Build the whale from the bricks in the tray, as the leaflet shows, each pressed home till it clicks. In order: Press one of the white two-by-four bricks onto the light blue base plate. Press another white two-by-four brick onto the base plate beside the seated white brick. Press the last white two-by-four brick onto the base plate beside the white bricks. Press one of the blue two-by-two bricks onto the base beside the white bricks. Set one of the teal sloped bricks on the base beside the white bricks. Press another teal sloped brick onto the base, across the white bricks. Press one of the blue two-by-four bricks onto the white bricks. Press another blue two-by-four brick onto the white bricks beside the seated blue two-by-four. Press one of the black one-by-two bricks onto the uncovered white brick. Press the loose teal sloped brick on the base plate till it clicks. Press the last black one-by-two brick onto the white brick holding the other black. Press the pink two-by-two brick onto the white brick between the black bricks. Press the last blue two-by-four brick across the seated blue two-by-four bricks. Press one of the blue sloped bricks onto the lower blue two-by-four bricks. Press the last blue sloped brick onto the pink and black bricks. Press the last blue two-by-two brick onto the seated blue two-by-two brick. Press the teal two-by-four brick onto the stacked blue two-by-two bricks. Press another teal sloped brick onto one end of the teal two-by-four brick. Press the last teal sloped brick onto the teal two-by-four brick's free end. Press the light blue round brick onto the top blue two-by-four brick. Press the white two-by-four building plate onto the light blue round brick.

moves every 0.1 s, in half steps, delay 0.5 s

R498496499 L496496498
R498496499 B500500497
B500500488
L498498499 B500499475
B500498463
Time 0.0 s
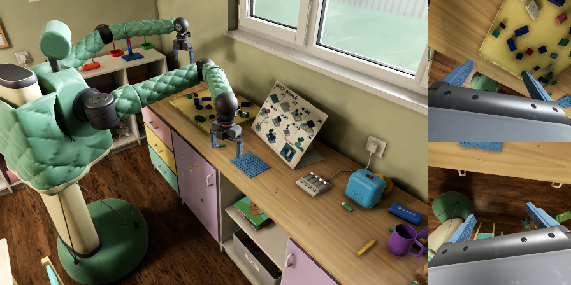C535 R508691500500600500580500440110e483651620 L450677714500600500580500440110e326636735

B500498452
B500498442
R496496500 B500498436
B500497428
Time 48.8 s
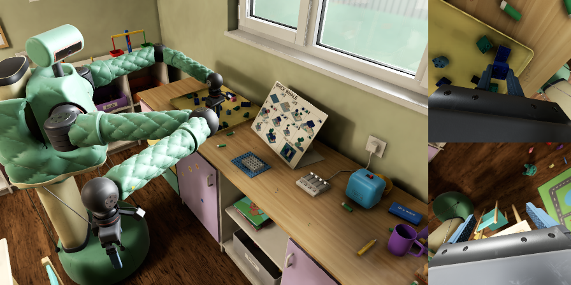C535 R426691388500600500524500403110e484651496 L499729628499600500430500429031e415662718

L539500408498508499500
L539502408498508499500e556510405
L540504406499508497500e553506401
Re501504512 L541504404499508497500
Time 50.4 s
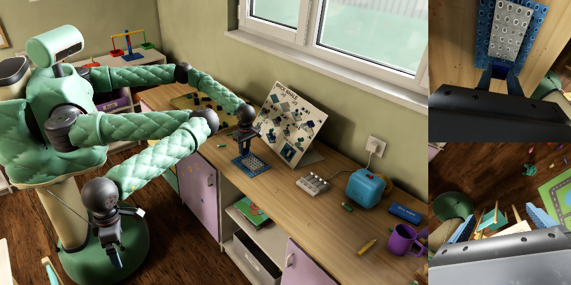C535 R426691388500600500524500403110e484651496 L532736557500600500418500443031e451669655

L496496503
L496496504
L497496505
hold
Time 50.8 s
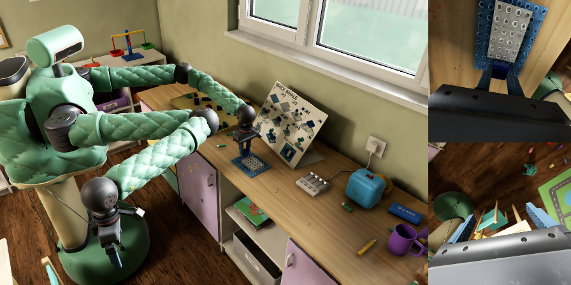C535 R426691388500600500524500403110e484651496 L532736557500600500417500444031e452669655

hold
L497496501
hold
L497502501
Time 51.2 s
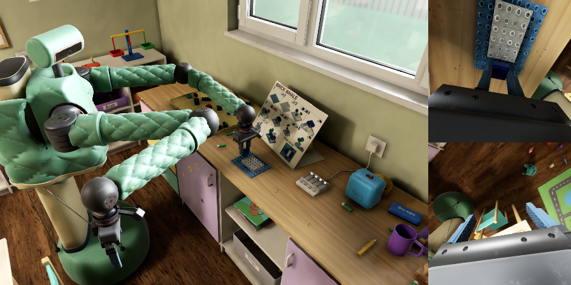C535 R426691388500600500524500403110e484651496 L532736557500600500418500443031e451669655

L497508501500502500500
L497514501
L498516499e502516483
L498516499e502516483
L500512500e502516483
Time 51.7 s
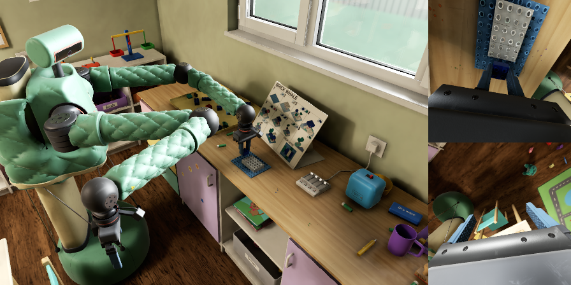C535 R426691388500600500524500403110e484651496 L532737557500600500418500443031e451669655

L499510502e504516482
L499504502
L497506501
L497506501
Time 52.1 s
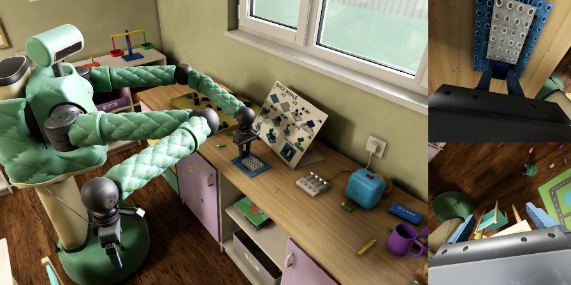C535 R426691388500600500524500403110e484650496 L532740557500600500417500444031e451670655

L497508501
L497514501
L497516501
L497520501
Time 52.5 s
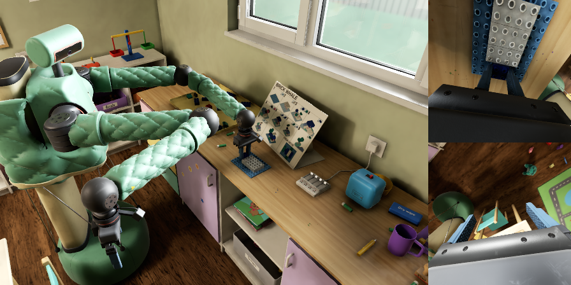C535 R426691388500600500524500403110e484651496 L532743557500600500417500444031e451672654

L497514501
L497508501
hold
hold
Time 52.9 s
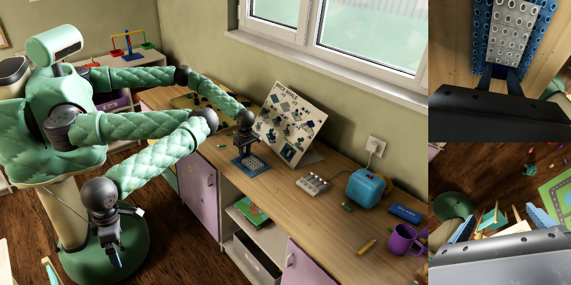C535 R425691388500600500524500403110e484651496 L532743557501600499417500444031e451672654

hold
L497500501
L496492503
L496486503
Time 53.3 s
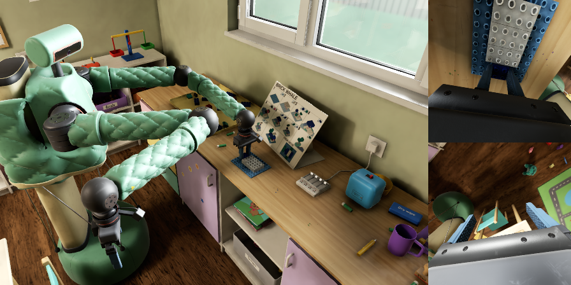C535 R426691388500600500524500403110e484651496 L532743557500600500417500444031e451672654

L496484503
L497488501
hold
hold
hold
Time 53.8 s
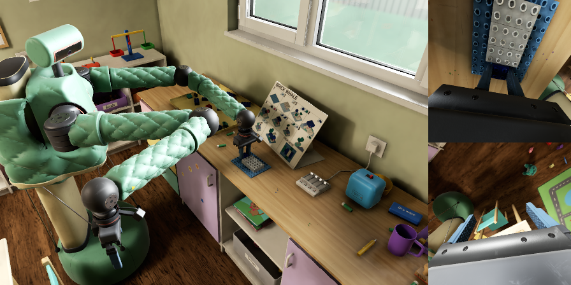C535 R426691388500600500524500403110e484651496 L532742557500600500417500444031e451672654

hold
L497500501
L498502499
L498504499
L497504501
L497506501
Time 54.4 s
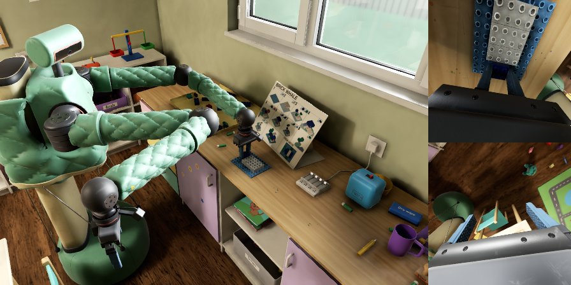C535 R426691388500600500524500403110e484650496 L532741557500600500417500444031e451671654

L497506501
L497508501
L497514501e504510482
L497518501e504510482
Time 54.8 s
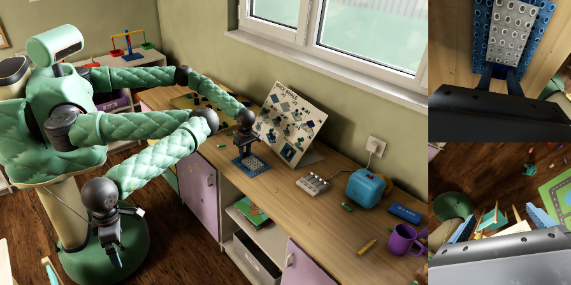C535 R426691388500600500524500403110e484650496 L532742557500600500417500444031e451672654

L497514501e500518487
L497508501e504516484
L497502501
L497500501
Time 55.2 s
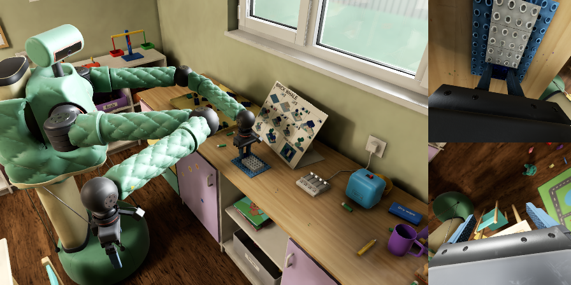C535 R425691388500600500524500403110e484651496 L532744557500600500417500444031e452672654

hold
hold
L496500503500500500513
hold
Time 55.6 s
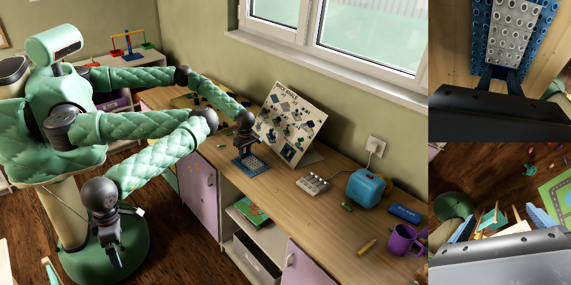C535 R425691388500600500524500403110e484651496 L532744557500600500417500444031e452672654

hold
hold
L497494501
L497476501
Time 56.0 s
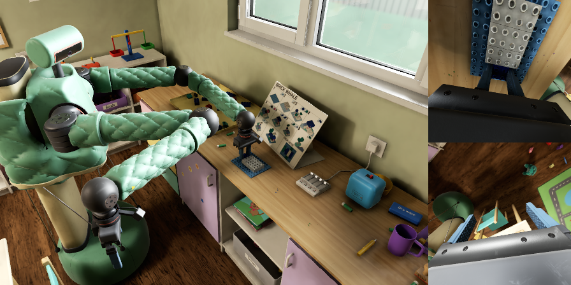C535 R426691388500600500524500403110e484651496 L532744557500600500417500444031e452672654

L496458503500498500500
L492448521500488500500
L488446543500478500500
L482454569500470500500e485484553
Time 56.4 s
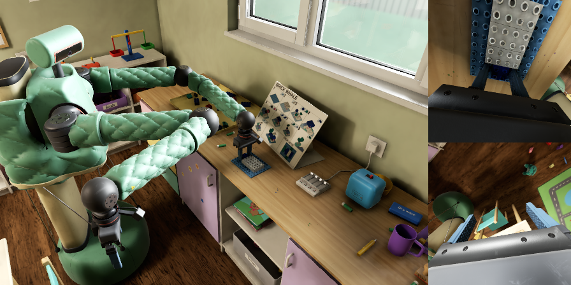C535 R426691388500600500524500403110e484651496 L532744557500600500417500444044e452672654

L477464587499466502500e477486569
Re502512510 L475472597499464502500e472492575
L472480598500464500500e473498573
L474486594500466500500e467502571
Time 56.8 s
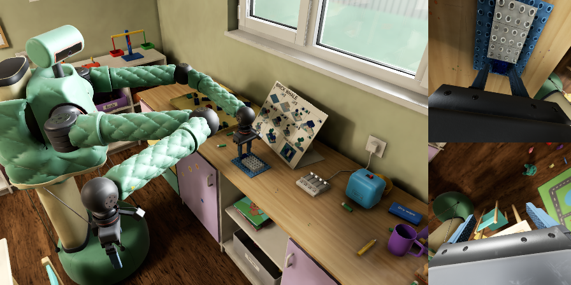C535 R426691388500600500524500403110e484651496 L531736560500600500421500439044e450668659

L475484597500464500500e467498571
L474488599500464500500
L473498596499466502500
L475492597500466500500
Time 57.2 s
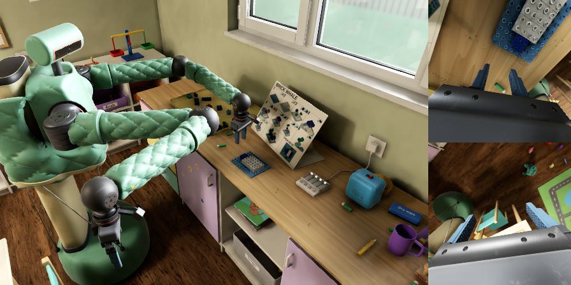C535 R425691388500600500524500403110e484652496 L526729578500600500439500421044e444664678

L474500599502466501500e459502560
L475502597500464500500e459504556
L475506597500464500500e457508555
L473514591500466500500e457516550
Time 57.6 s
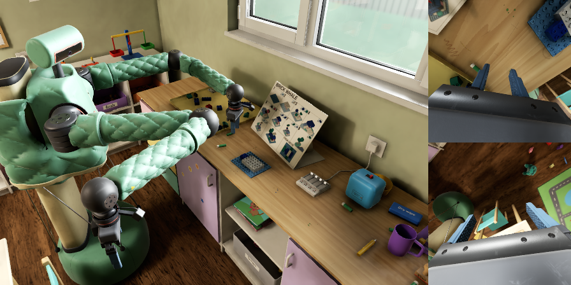C535 R425691388500600500524500403110e484652496 L521727599501600500462500408044e434663695

L477518587500468500500e460514545
L482522563500476500500e472518529
L489522535500484500500e491522509
L495512515500492500500e500510500
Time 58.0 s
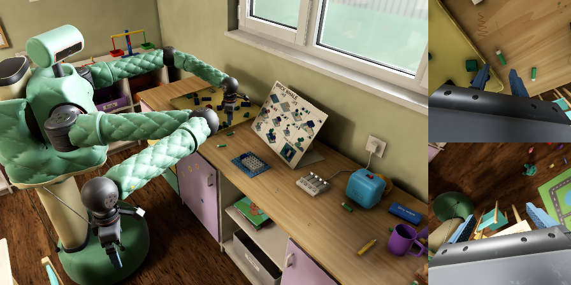C535 R426691388500600500524500403110e484651496 L515728620501600500488500401044e423663710

Le505510494
hold
L497496501500500500500
hold
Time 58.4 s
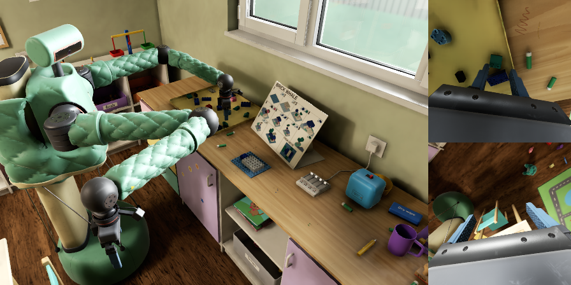C535 R425691388500600500524500403110e484651496 L511733636501600500509500400044e415665718

hold
L500496500
hold
hold
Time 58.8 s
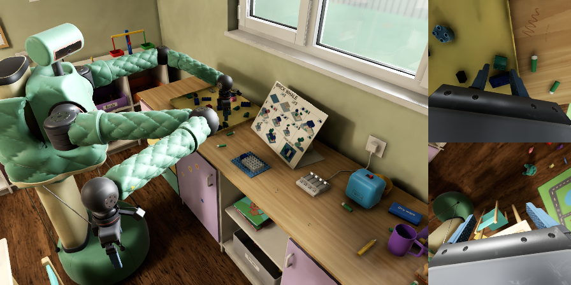C535 R426691388500600500524500403110e484651496 L511734637500600500511500401044e414665719

hold
L498504499
L498512499500498500500
L497520501
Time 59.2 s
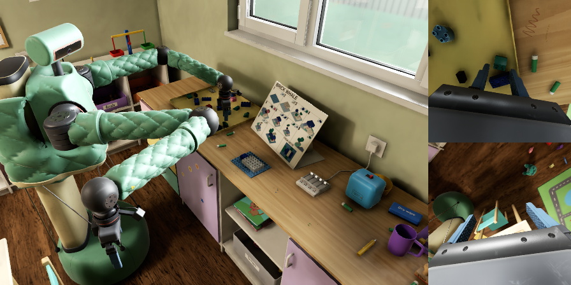C535 R426691388500600500524500403110e484651496 L511734637500600500511500401044e415665719

L497524501
L497526501
L497526501
L497524501
L497518501
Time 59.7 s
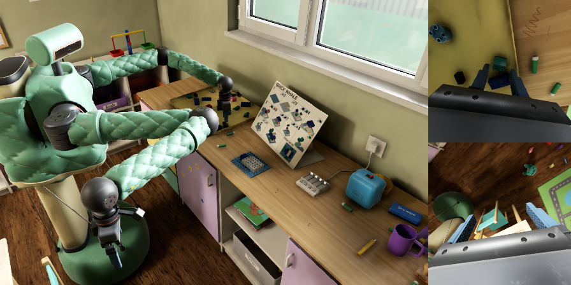C535 R426691388500600500524500403110e484651496 L511737637500600500512500401044e415667718

L499508502
hold
hold
hold
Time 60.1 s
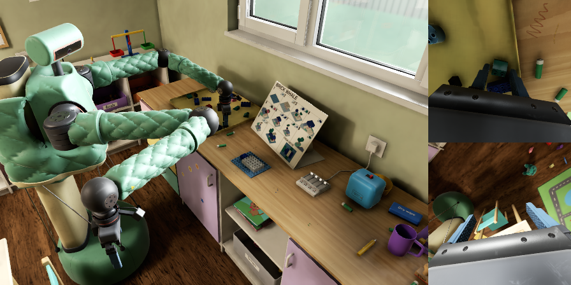C535 R426691388500600500524500403110e484651496 L511743636500600500512500401044e415670718

L498496499500500500460
L498496499500500500460
L497498501500500500460
L496498503500500500460
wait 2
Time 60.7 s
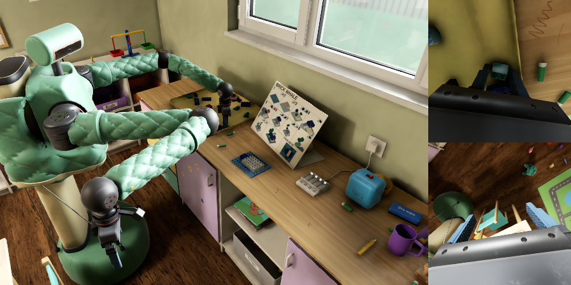C535 R426691388500600500524500403110e484651496 L511744637500600500512500401044e415671718

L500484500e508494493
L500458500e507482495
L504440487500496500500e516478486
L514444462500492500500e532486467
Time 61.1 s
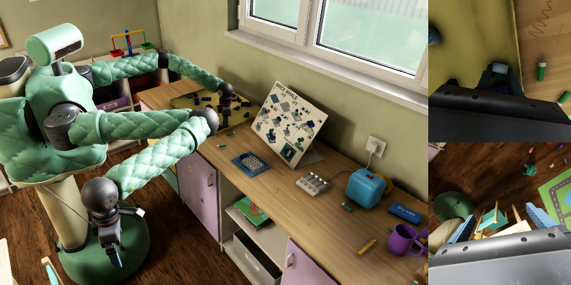C535 R426691388500600500524500403110e484651496 L511744636500600501512501401031e415671718

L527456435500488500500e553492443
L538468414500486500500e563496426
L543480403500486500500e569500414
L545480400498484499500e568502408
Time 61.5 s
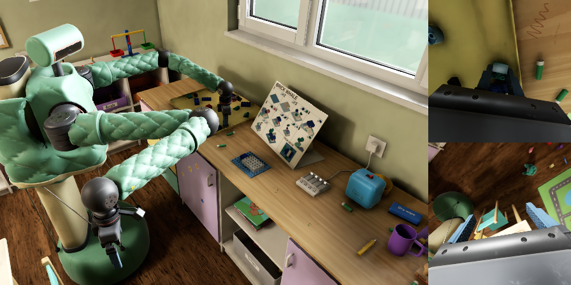C535 R426691388500600500524500403110e484651496 L511739636500600500512500401031e416667717

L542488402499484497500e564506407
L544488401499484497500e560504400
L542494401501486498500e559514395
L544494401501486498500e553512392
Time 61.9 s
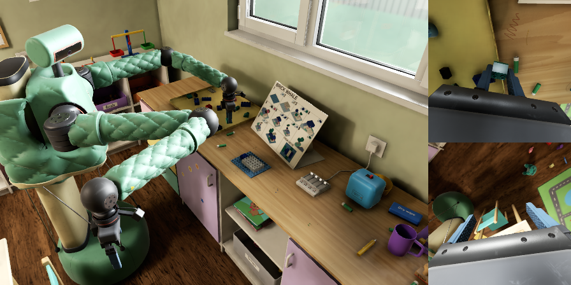C535 R426691388500600500524500403110e484651496 L518731621499600500521501402031e428664704

L544500397498484499500e552512385
L544498401498484499500
L544502401499486497500
L544504401501486498500
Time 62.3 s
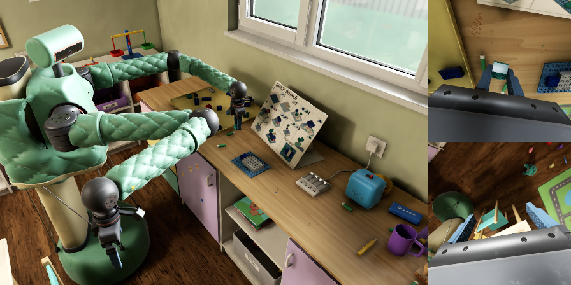C535 R426691388500600500524500403110e484650496 L529729599499600500533501405031e440663685

L541510404501484498500e528518371
L541516404499484497500e524520367
L535520421499488497500e518522377
L520526450501492498500
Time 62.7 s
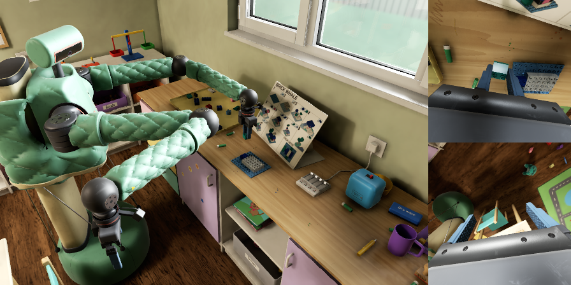C535 R426691388500600500524500403110e484651496 L539729577499600500544501410031e450665662

L511518474499494497500
L503506495
hold
L496496503500500500500
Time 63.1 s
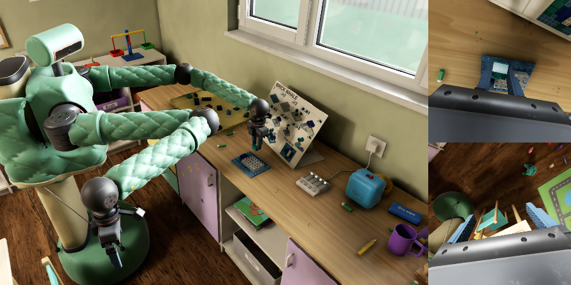C535 R426691388500600500524500403110e484651496 L549732556499600500553501415031e455667638

hold
L497502501
L496506500
L496510500500502500500
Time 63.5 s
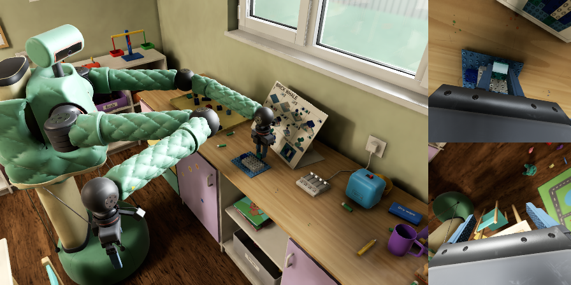C535 R426691388500600500524500403110e484651496 L552736551500600500556500417031e455669634

L497514501
L497516501
L496514500
L496510500
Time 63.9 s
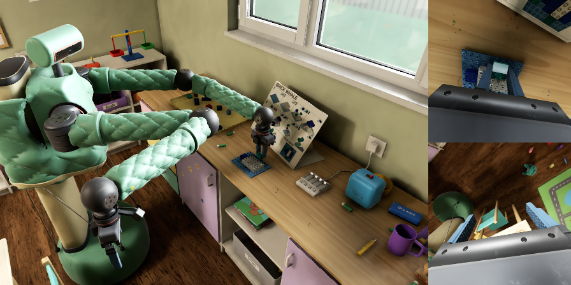C535 R426691388500600500524500403110e484651496 L552737551500600500556500417031e455670633

L496506500
L497506501
L497506501
L497508501
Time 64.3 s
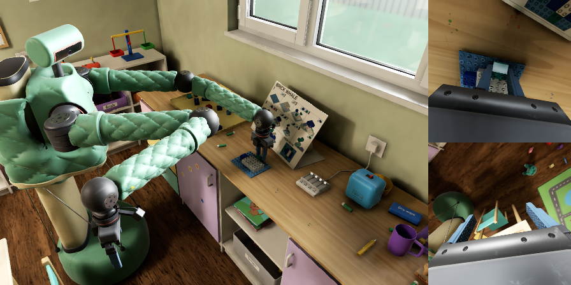C535 R426691388500600500524500403110e484651496 L552740551500600500556500417031e455672633

L497512501
L497516501
L496520503
L496518503
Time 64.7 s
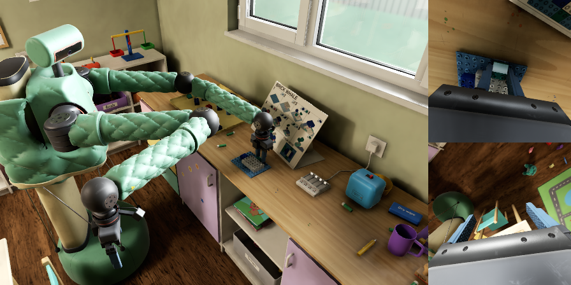C535 R426691388500600500524500403110e484651496 L551743550500600500556500417031e455673633

L496512503
L496508503
hold
hold
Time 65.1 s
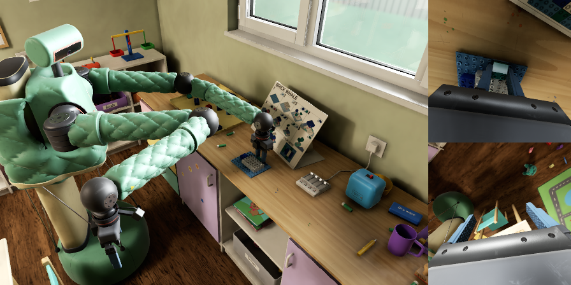C535 R425691388500600500524500403110e484651496 L551743550500600501556501417031e455674632

L497502501
hold
L497500501500500500513
hold
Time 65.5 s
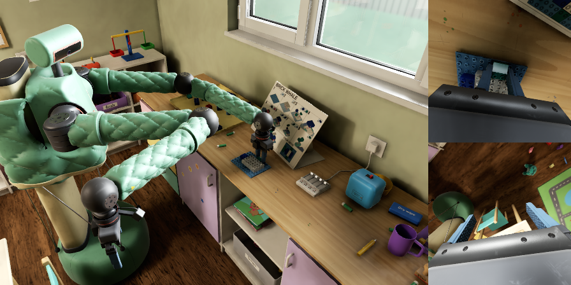C535 R426691388500600500524500403110e484651496 L551743550500600500556501417031e455674632

hold
hold
L496486503
L496468503e503488481
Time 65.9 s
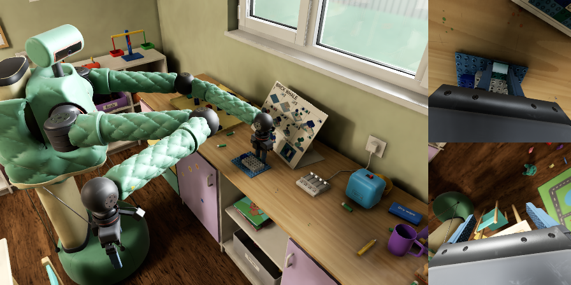C535 R426691388500600500524500403110e484651496 L551743550500600500556500417031e455674632

L493454514500504500500
L487448536500510500500
L482456563498514499500
L477462587498520499500
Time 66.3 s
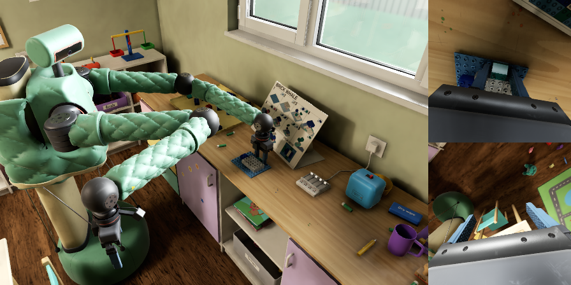C535 R426691388500600500524500403110e484651496 L551743550500600500556501417044e455674633

L475470601500522500500e487490581
L477476605502522501500e481490580
L480480604499522502500e482498572
L481486607499522502500e477504573
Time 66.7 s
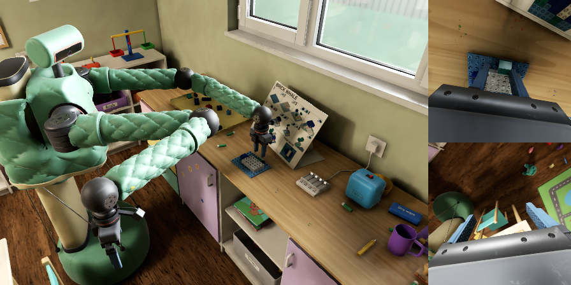C535 R426691388500600500524500403110e484651496 L549734558500600500550500413044e454668642

L484486608500522500500e477504569
L486490609500522500500e474504565
L489494608499522502500e476508557
L492490607500522500500e475502555
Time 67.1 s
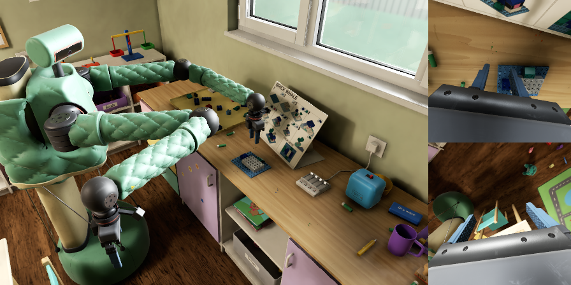C535 R426691388500600500524500403110e484651496 L544729579500600500535500406044e449665664

L493496608500522500500e475508550
L495496609500522500500e474510548
L498498608502520501500e475508541
L498502608502520501500e474510539
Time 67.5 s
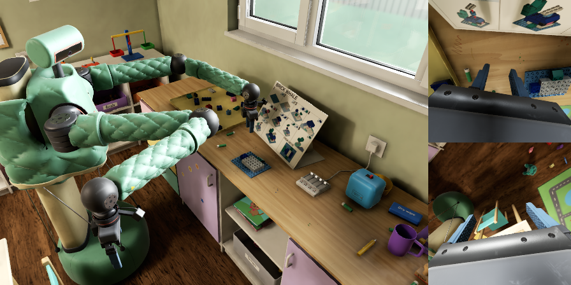C535 R426691388500600500524500403110e484651496 L542727602500600500519500402044e442663682

L503502606500522500500e477514533
L506502610500522500500e479514530
L506510601500522500500e486514520
L510516601500520500500e488520514
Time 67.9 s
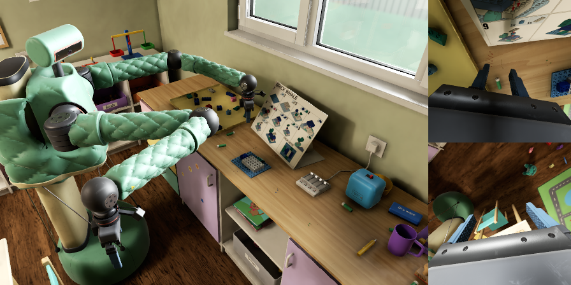C535 R426691388500600500524500403110e484651496 L541727626500600500503500400044e434663695

L509518585500518500500e495520506
L507522555500512500500e499520497
L502516528500508500500
L499506511
